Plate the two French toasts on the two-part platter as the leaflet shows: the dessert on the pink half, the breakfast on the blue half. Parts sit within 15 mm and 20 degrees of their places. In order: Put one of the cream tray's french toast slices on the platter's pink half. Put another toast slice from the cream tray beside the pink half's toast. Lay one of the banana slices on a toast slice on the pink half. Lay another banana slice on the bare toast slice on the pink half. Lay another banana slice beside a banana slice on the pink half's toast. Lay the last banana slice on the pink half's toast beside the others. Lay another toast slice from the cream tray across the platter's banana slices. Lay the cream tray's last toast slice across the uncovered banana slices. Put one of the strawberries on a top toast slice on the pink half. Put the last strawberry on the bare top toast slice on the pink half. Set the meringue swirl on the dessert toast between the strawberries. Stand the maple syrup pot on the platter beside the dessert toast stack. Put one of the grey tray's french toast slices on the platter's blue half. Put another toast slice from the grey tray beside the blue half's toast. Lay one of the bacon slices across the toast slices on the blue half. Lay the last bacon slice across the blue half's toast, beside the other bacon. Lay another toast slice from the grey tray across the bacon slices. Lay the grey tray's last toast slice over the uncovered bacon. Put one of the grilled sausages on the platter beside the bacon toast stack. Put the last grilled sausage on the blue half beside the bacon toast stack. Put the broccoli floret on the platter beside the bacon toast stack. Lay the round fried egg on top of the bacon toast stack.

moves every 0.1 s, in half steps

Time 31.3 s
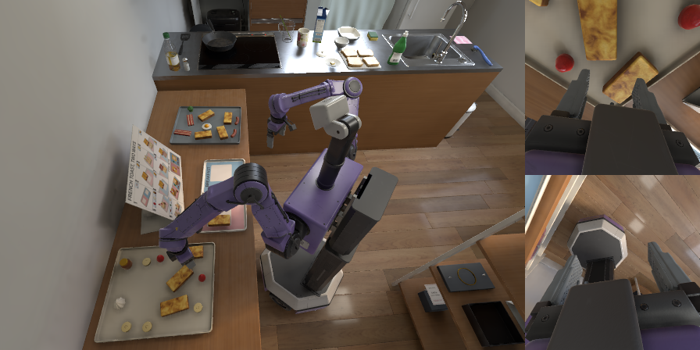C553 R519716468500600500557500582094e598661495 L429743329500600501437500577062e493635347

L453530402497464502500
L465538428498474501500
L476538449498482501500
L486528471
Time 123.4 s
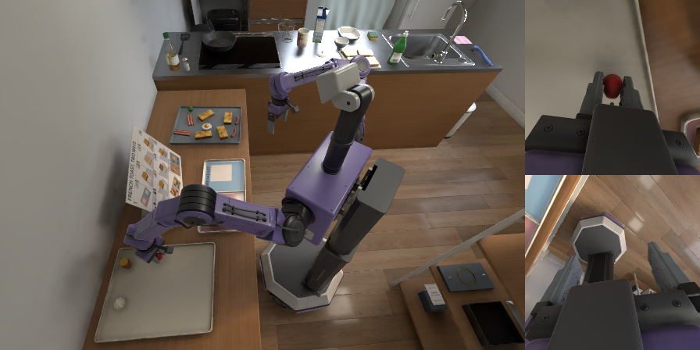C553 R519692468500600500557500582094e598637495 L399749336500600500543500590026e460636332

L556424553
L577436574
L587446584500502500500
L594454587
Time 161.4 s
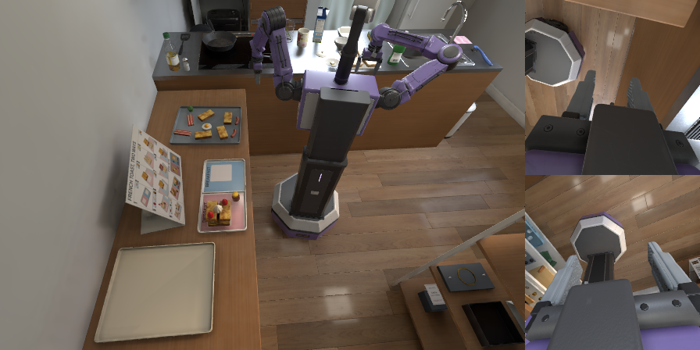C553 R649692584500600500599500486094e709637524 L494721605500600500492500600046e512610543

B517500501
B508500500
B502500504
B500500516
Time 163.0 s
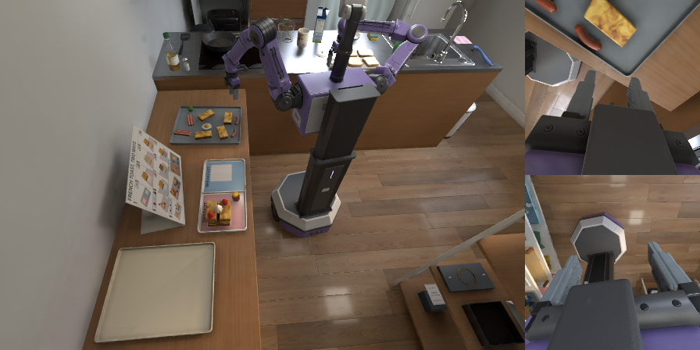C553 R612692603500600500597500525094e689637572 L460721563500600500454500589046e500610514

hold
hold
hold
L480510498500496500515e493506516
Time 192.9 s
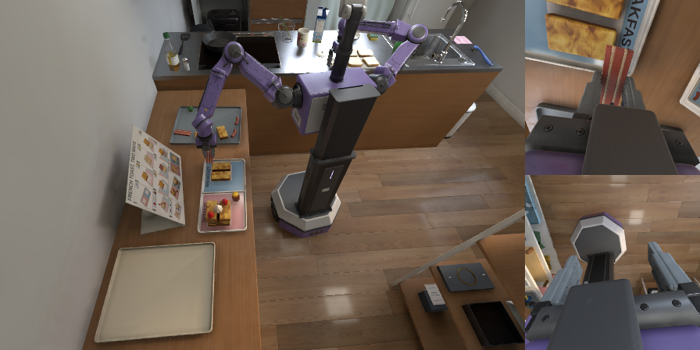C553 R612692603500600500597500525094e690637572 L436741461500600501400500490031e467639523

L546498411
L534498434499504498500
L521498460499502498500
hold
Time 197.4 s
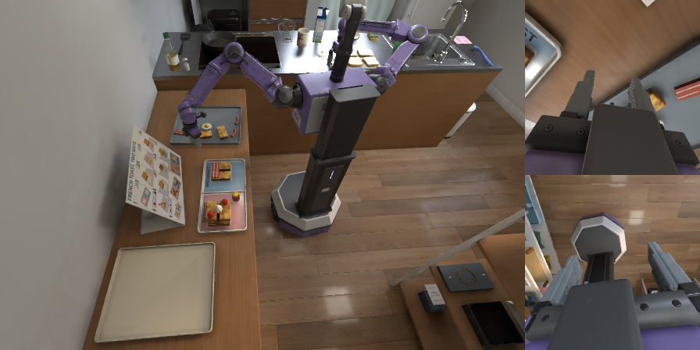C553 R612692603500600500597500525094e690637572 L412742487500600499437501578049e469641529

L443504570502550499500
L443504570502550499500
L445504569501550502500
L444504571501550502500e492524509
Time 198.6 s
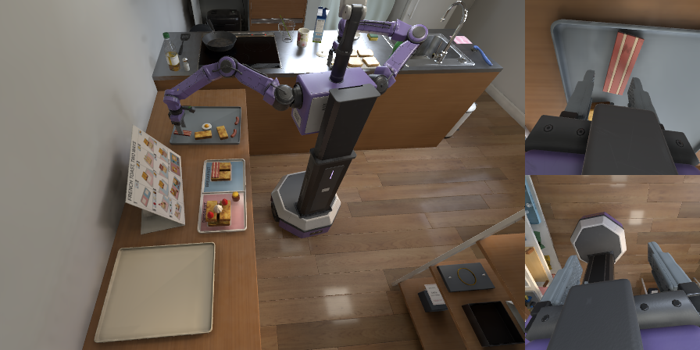C553 R612692603500600500597500525094e690637572 L386749519500600499511501599049e462656529

L482528522
L492514509501508502500
hold
hold
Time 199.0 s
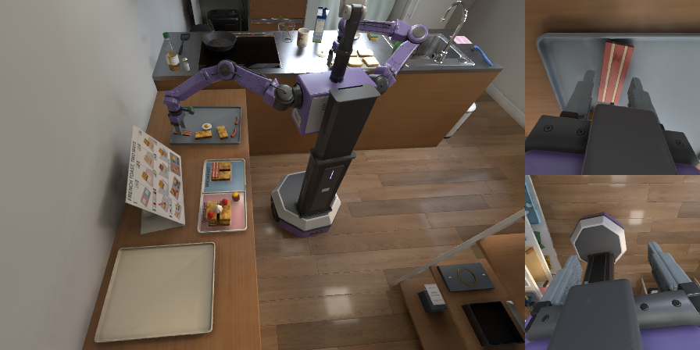C553 R612692603500600500597500525094e690637572 L385752521500600500516500599049e460660528

L500500500500500500500
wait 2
L502502499
L502506499
L502510499500498500497
L500512500500498500496
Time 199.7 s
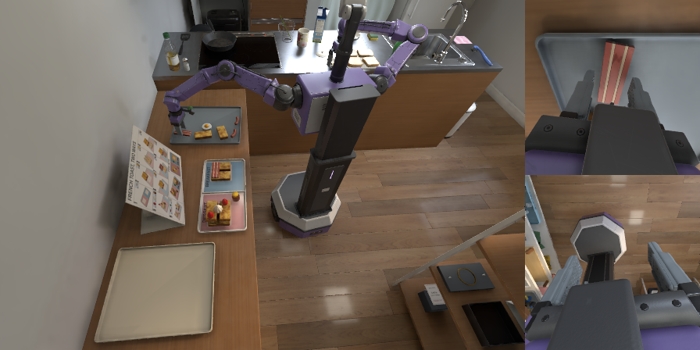C553 R612692603500600500597500525094e690637572 L385753521500600500516500599046e460661528

L500514500
L501514502502500499497
L500514500
L500514500
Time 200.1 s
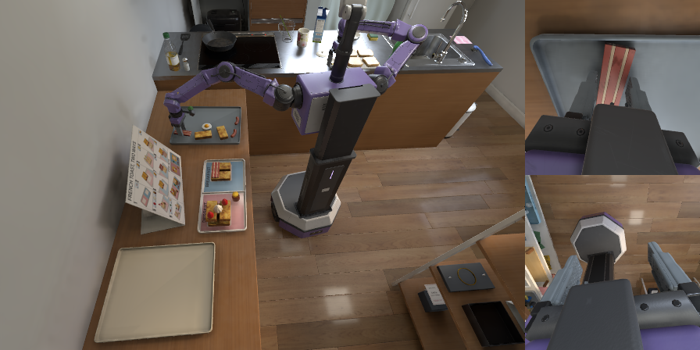C553 R612692603500600500597500525094e690637572 L385755521500600500515500599042e459662528

L502512499
hold
hold
L500500500
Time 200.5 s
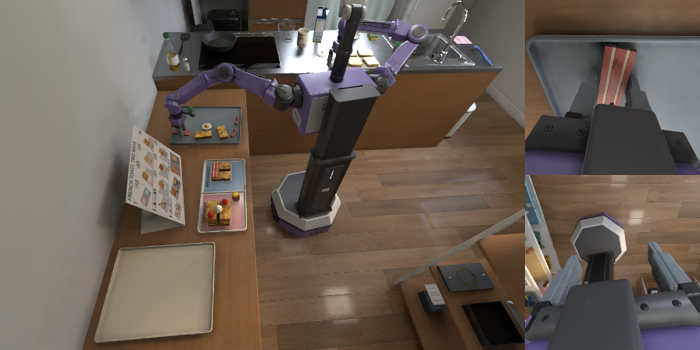C553 R612692603500600500597500525094e690637572 L385757521500600500516500599042e459663528

L500500500500500500497
hold
L500500500500500500497
hold
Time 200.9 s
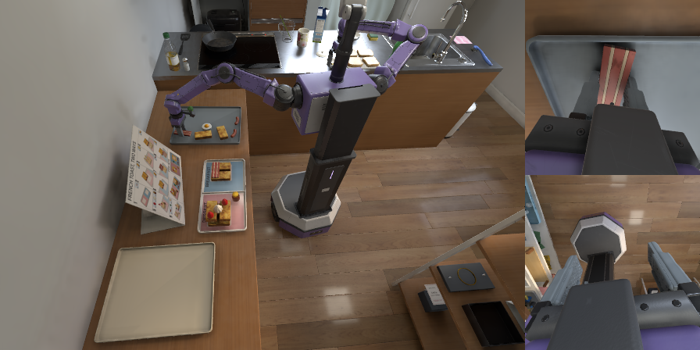C553 R612692603500600500597500525094e690637572 L385757521500600500516500599036e459663528

L500498500500500500497
hold
hold
L500500500
L500500500500500500497
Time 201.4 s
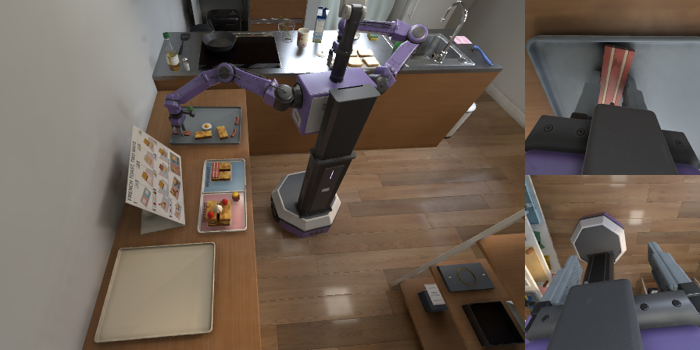C553 R612692603500600500597500525094e690637572 L385757521500600500516500599033e459663528

L500500500500500500496
L500500500500500500509
L500500500500500500497
L500500500500500500496
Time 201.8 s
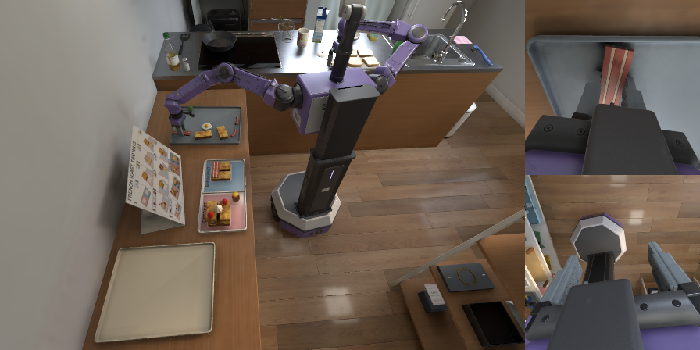C553 R612692603500600500597500525094e690637572 L385757521500600500516500599032e459663528

L500500500500500500509
L500500500500500500497
hold
hold
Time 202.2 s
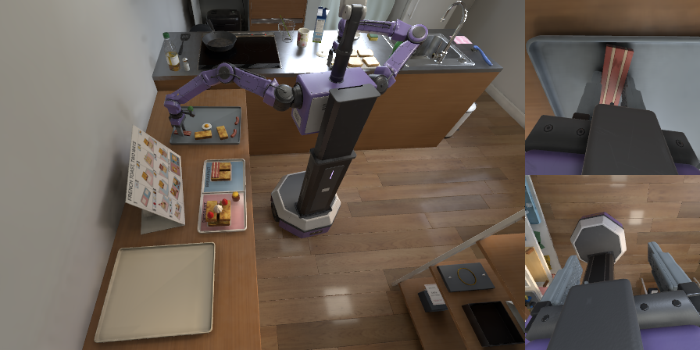C553 R612692603500600500597500525094e690637572 L385757521500600500516500599031e459663527

L500484500498500501509
L502466499498500501509e509480511
L506442494498496501500e511464512
L515428487500490500500e519450512
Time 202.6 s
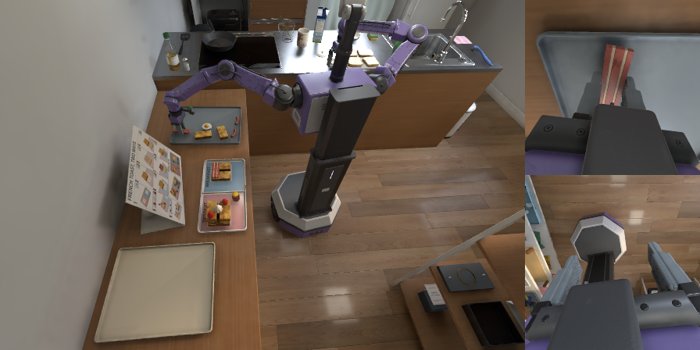C553 R612692603500600500597500525094e690637572 L385751521500600500515500599031e460660529

L530434469500478500500
L547450453499466498500
L558470441499458498500
L564482435499454498500
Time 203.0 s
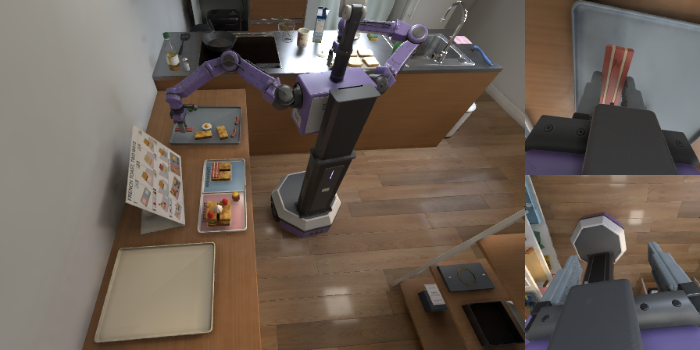C553 R612692603500600500597500525094e690637572 L393743513500600500496500600031e465651531

L565490433500452500500
L567494432500452500500
L566496434500452500500e519470505
L566498434499454498500e516476504
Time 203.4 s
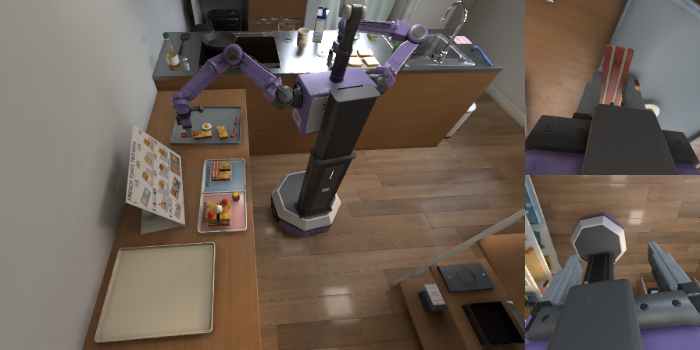C553 R612692603500600500597500525094e690637572 L403742502500600500470500595031e468644531

L566498434499454498500e514480504
L565498433499454498500
L565498433500452500500
L565498433500452500500
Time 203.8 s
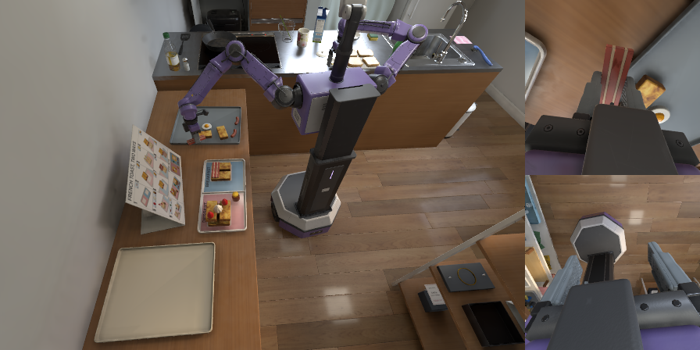C553 R612692603500600500597500525094e690637572 L414742492500600500446500584031e471640531

L566496434500452500500
L566496434499452498500
L566496434499454498500e504490491
L566498434500454500500e501494490
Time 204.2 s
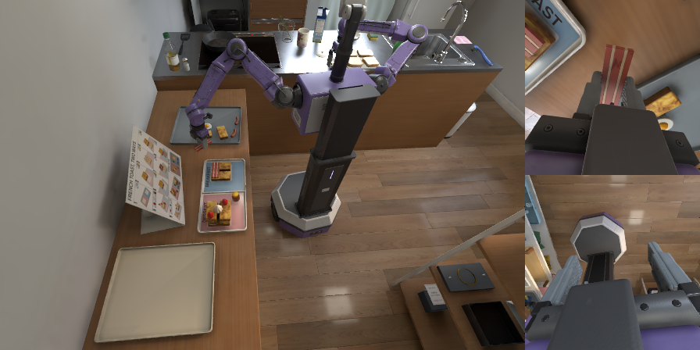C553 R612692603500600500597500525094e690637572 L424741481500600500425500567031e472637529

L566498434500454500500
L566498434500452500500
L563498434500452500500
L565498433499452498500
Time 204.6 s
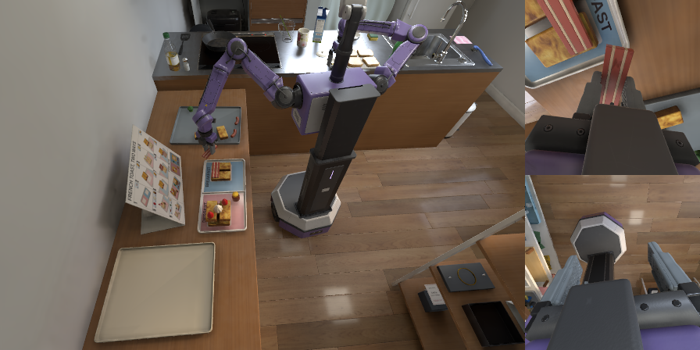C553 R612692603500600500597500525094e690637572 L435741470500600500410500544031e472636527

L565496433499452498500
L566498434499454498500
L566496434500454500500e486504476
L564498435500454500500
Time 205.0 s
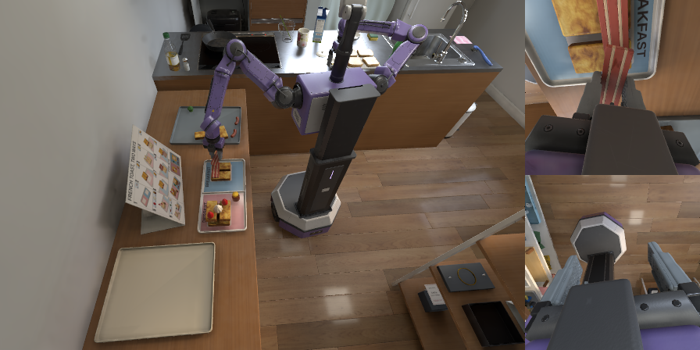C553 R612692603500600500597500525094e690637572 L446741459500600500402500519031e470635522

L560498440500456500500
L554498446500460500500
L542498457499468498500
L532498468499478498500
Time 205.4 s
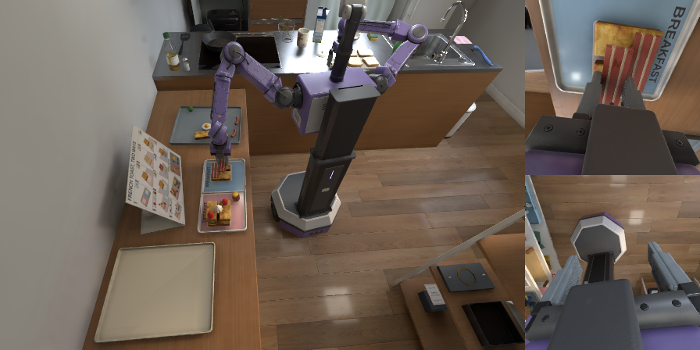C553 R612692603500600500597500525094e690637572 L454740451500600500400500498031e468636518

L520498479497486499500
hold
hold
hold
L500500500
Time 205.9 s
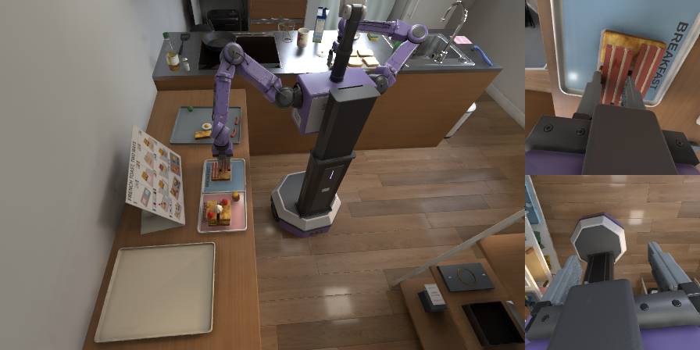C553 R612692603500600500597500525094e690637572 L456740449501600499400500493031e467637517

hold
L498510501
L498526501503500501500
L497540499
L499546498
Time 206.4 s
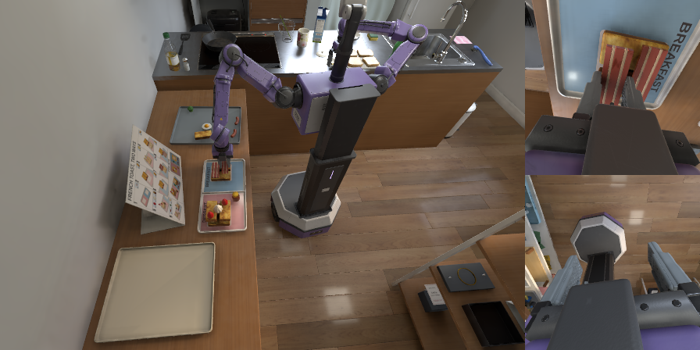C553 R612692603500600500597500525094e690637572 L455743449500600500400500493031e466638515

L500542500
L501534502
L500524500
L500516500
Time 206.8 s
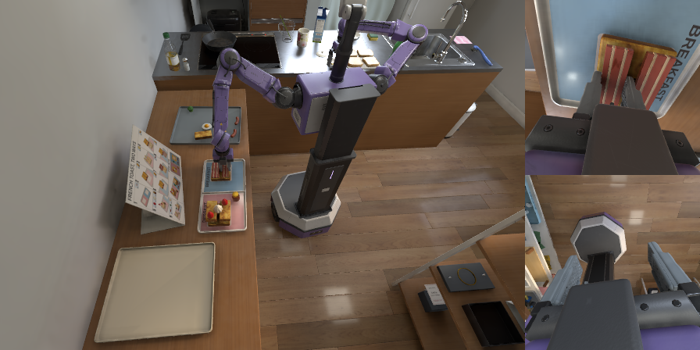C553 R612692603500600500597500525094e690637572 L455750449500600501400500493031e464640512

L500510500
L500506500
hold
hold
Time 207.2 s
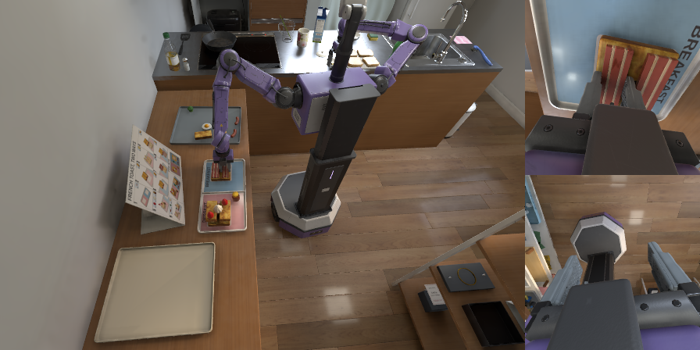C553 R612692603500600500597500525094e690637572 L455751449500600500400500493031e463640511

L500500500500500500510
L500500500500500500508
hold
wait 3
L500484500
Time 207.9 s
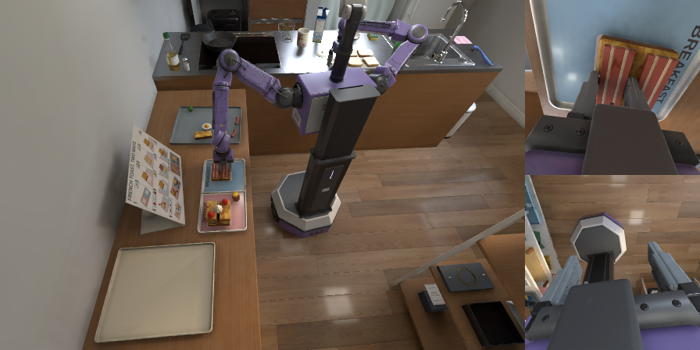C553 R612692603500600500597500525094e690637572 L455751449500600500400500493039e463640511

L499466503500502500500
L494450513500508500500
L485444527501516502522
L475454544500528500500e530478552
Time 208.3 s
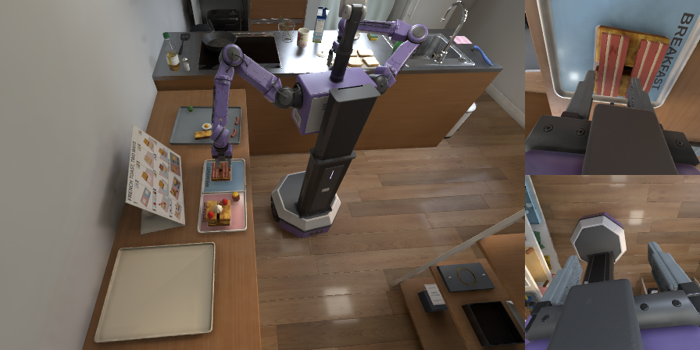C553 R612692603500600500597500525094e690637572 L454743451500600501400500499060e466637515

L465468559500538500500e529482555
L458486572500544500500
L456496576500546500500
L456502576500548500500
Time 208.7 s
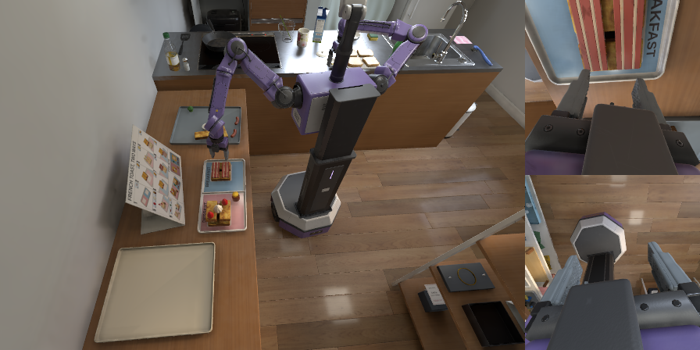C553 R612692603500600500597500525094e690637572 L447741463500600500403500523061e471634523

L456502576500548500500
L456504576500548500500
L454504577500548500500e520500535
L455504579500548500500e518504536
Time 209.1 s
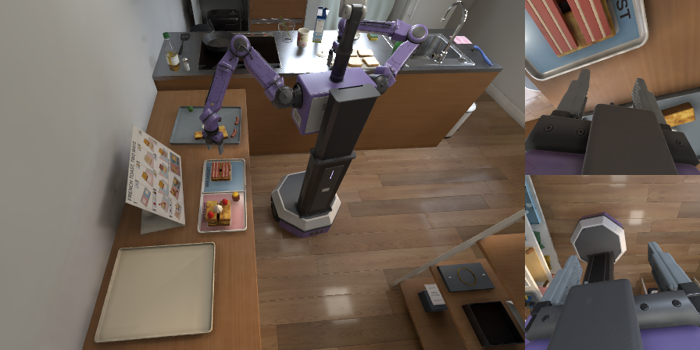C553 R612692603500600500597500525094e690637572 L440741475500600500412500548061e475633529

L455504579501548502500
L457504578503548501500
L454504577503548501500
L454504577500548500500
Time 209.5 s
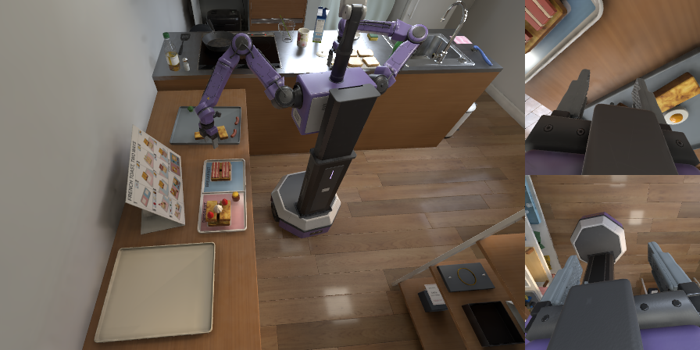C553 R612692603500600500597500525094e690637572 L433742488500600501429500570061e477634534

L454504577500548500500e509510525
L455504579500548500500
L457504578500546500500
L457504578500546500500
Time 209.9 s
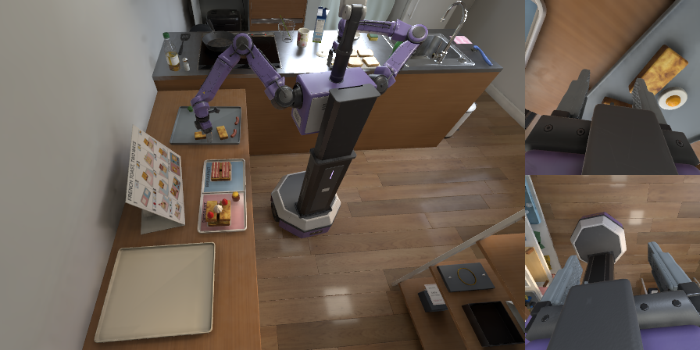C553 R612692603500600500597500525094e690637572 L425743500500600500450500586061e479635538

L456506576501546502500
L457516570501544502500
L462526563501540502500e489526513
L471534549500532500500
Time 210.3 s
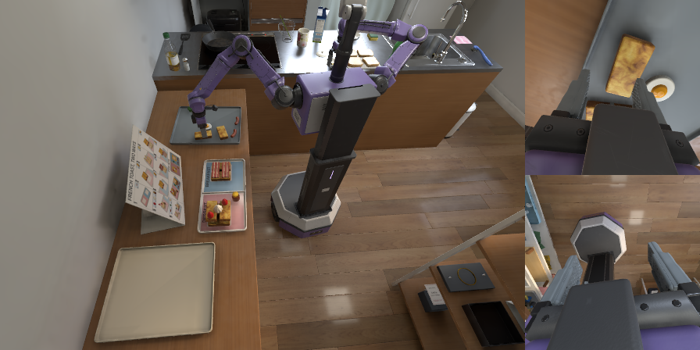C553 R612692603500600500597500525094e690637572 L419746511500600500472500596061e478638540

L478536538500524500500
L488526523
hold
L498504504
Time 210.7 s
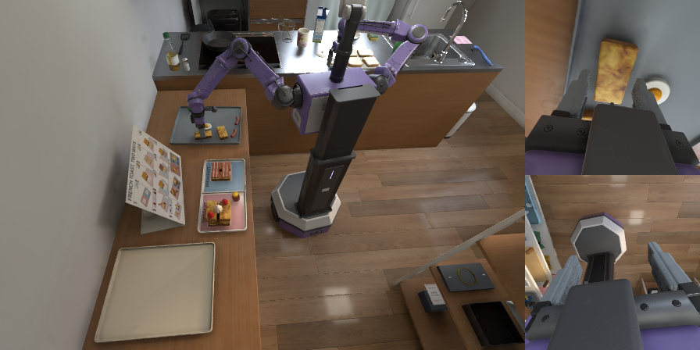C553 R612692603500600500597500525094e690637572 L417750515500600500480500598061e476641541

hold
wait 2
L500502500
L500506500
L500508500
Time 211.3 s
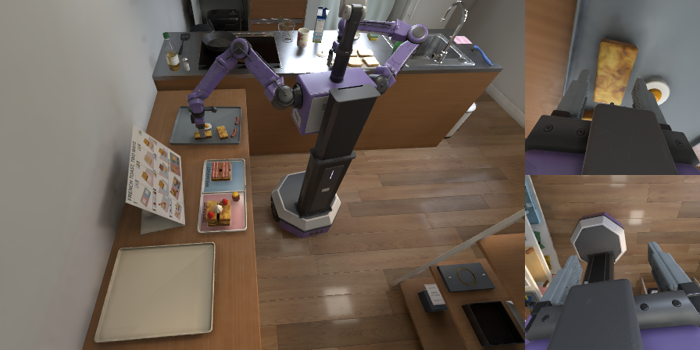C553 R612692603500600500597500525094e690637572 L417750515500600500480500598061e476642541

L499512498
L499512498502502499500
L500512500
L500512500500500500497
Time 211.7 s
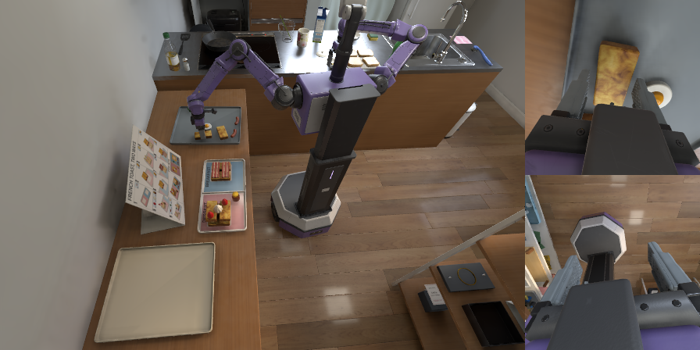C553 R612692603500600500597500525094e690637572 L416752515500600501481499598061e475643540

L500512500500500500500
L500512500500500500497
L500512500
L500512500500500500497
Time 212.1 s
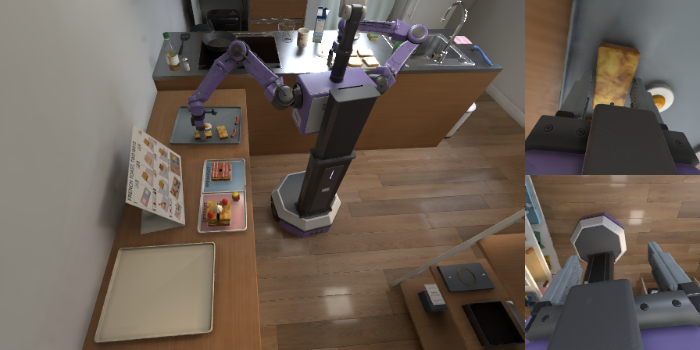C553 R612692603500600500597500525094e690637572 L416754515500600500481500598052e474644540

L500514500
hold
hold
L500502500
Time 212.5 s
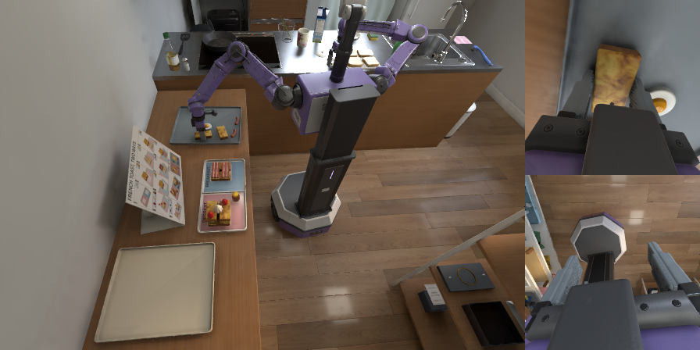C553 R612692603500600500597500525094e690637572 L416756515500600500480500598052e473645540

hold
L500500500500500500497
L500500500500500500496
hold
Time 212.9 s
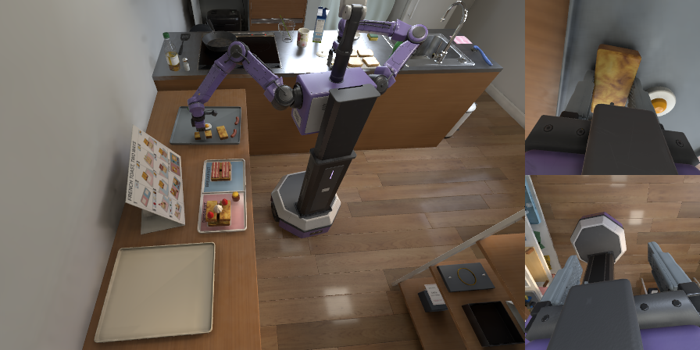C553 R612692603500600500597500525094e690637572 L416756515500600500480500598048e473645540

L500500500500500500497
hold
hold
hold
L500500500500500500497
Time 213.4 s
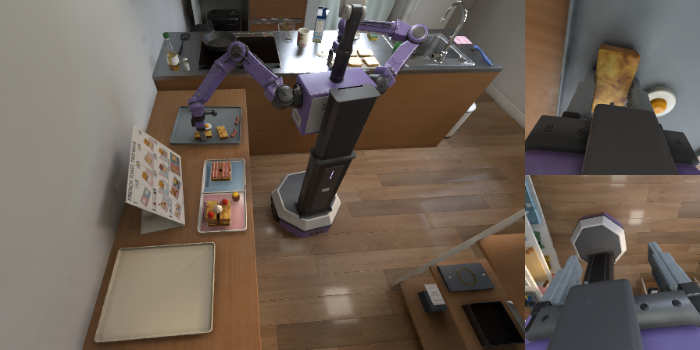C553 R612692603500600500597500525094e690637572 L416756515500600500480500598045e473645540

L500500500500500500496
L502500499500500500508
hold
L500500500500500500508
L500500500
hold
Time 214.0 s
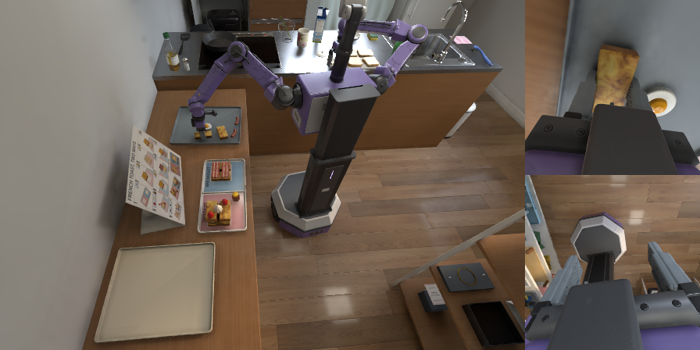C553 R612692603500600500597500525094e690637572 L416756515500600500480500598043e473645540

hold
L500484500
L501466497
L503444494
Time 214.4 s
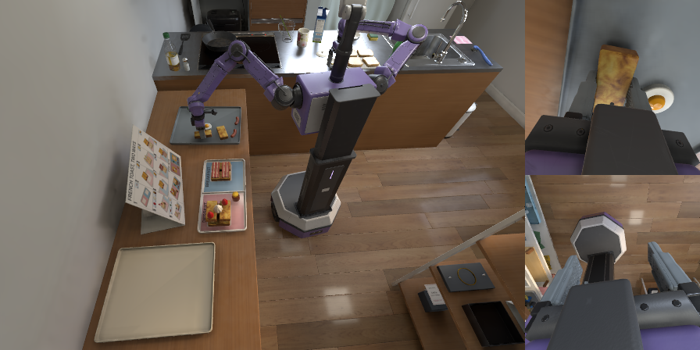C553 R612692603500600500597500525094e690637572 L416753515500600500480500598043e474643540

L510430481e529462502
L522432450498502501500
L537446416500504500500
L549464392500506500500
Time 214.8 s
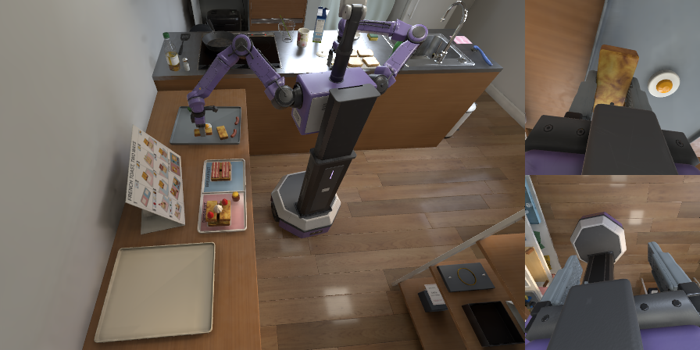C553 R612692603500600500597500525094e690637572 L420743507499600500482500598043e478637539

L555478379499506498500e496470456
L556488373499506498500e489478456
L556492373499506498500e485484453
L557492375500506500500e482486448
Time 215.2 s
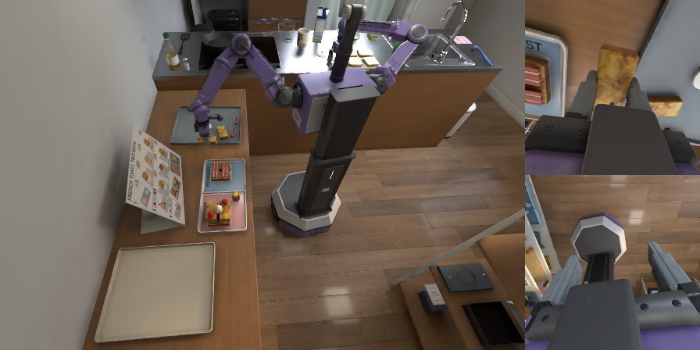C553 R612692603500600500597500525094e690637572 L429740486500600501485499599043e477632531

L557492375498506501500
L559492374498506501500
L559492374497506499500
L556492373499506498500
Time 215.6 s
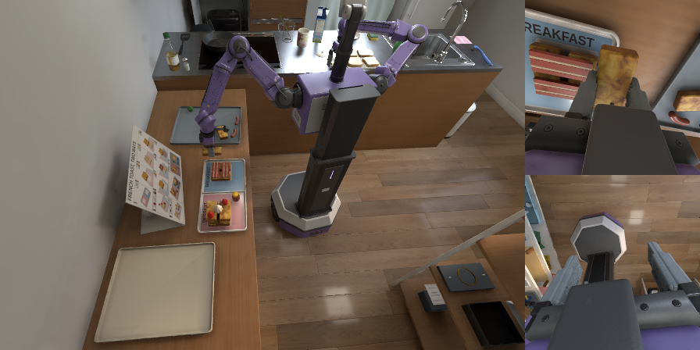C553 R612692603500600500597500525094e690637572 L438739466500600500489500599043e474630521

L556492376499506498500e476506433
L553494384500506500500e478510437
L549494396498506501500
L539494415
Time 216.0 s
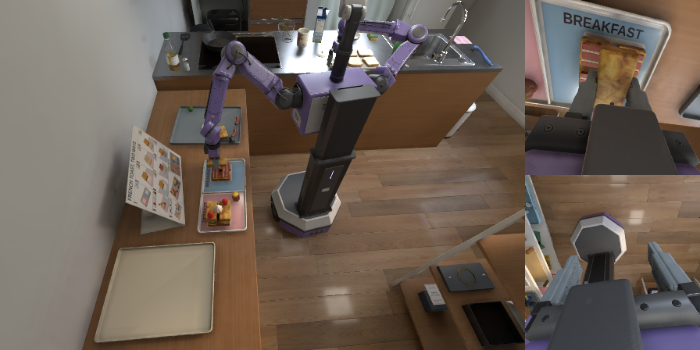C553 R612692603500600500597500525094e690637572 L447738447500600501492499600043e470631510

L529496437e483516470
L516498463499502498500e486514487
L508498482e491510496
Le496504500
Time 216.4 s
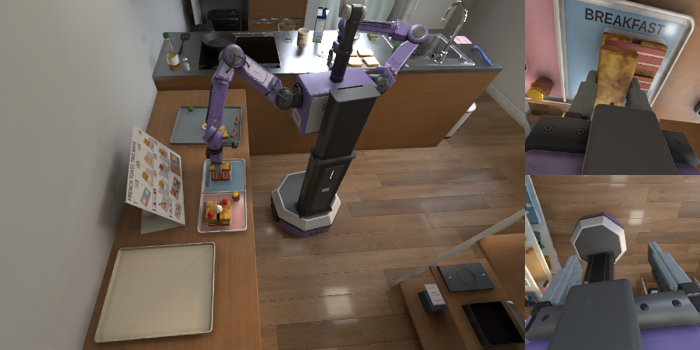C553 R612692603500600500597500525094e690637572 L449738441500600500494500600043e468633506

hold
hold
L500500500
L500510500
L500526500
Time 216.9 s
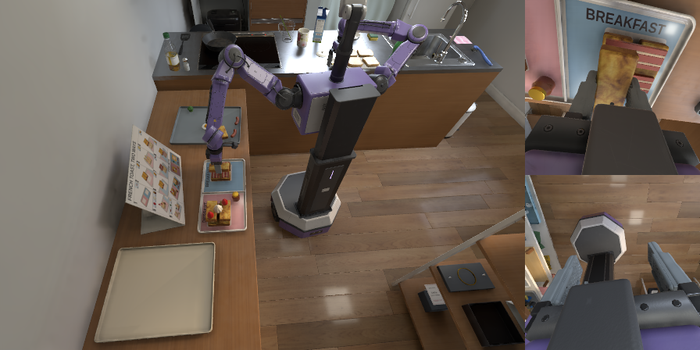C553 R612692603500600500597500525094e690637572 L449738441500600500494500600043e468633506

L500540500499500503500e487518489
L500544500e480528498
L500542500e478532499
L500534500500500500500
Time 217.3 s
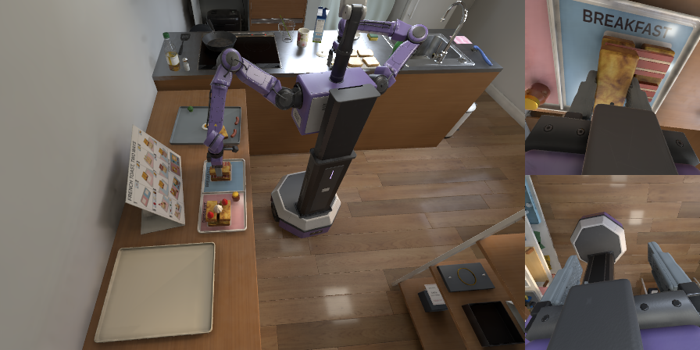C553 R612692603500600500597500525094e690637572 L449744441499600500494500600043e465637505

L500526500
L501516502
L501510502
hold
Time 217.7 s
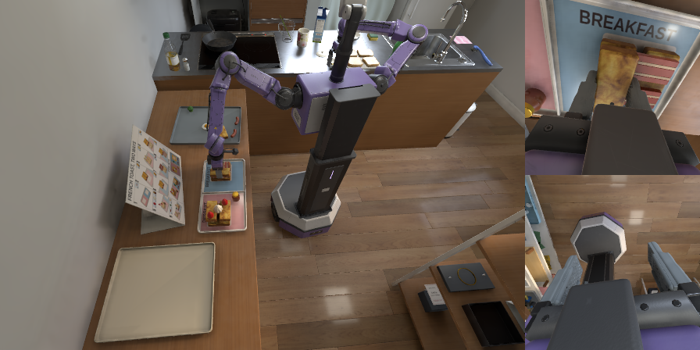C553 R612692603500600500597500525094e690637572 L449748441500600500494500600043e463639504

hold
hold
L500500500500500500514
hold
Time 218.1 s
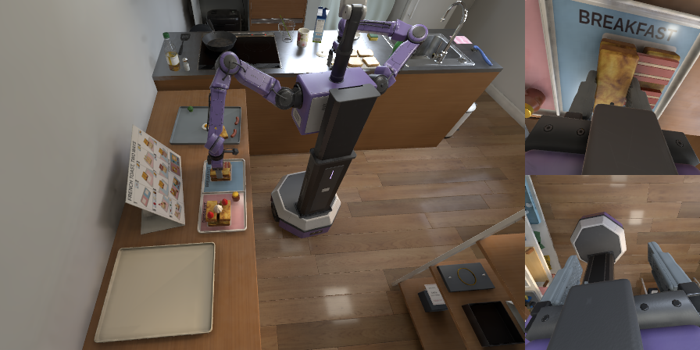C553 R612692603500600500597500525094e690637572 L449748441500600500494500600055e463639504

hold
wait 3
L502484499
L500466500
L501442509500504500500
